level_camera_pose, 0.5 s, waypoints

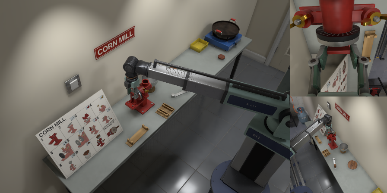R -77 1086 1020, 0 100 0, 74 0 -67, 45. Base. Camera 1275, 0 74 68, 100 0 0
R481772505500600500574500433045 B500500500

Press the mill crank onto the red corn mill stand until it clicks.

R482767506500600500576500435055
